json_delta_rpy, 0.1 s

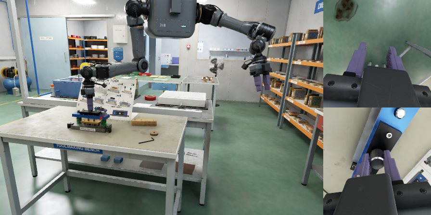R 158 -522 134, 0 0 -100, -98 -18 0, 27. L 546 337 301, 29 11 -95, 11 -99 -8, 42. Base. Camera 1404 -406 463, -93 24 -26, 24 97 2

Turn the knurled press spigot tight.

{"right": {"position": {"x": 0.1, "y": -1.0, "z": -0.1}, "rotation": {"roll": 0.0, "pitch": 0.0, "yaw": -12.4}, "grip": 0.00}}
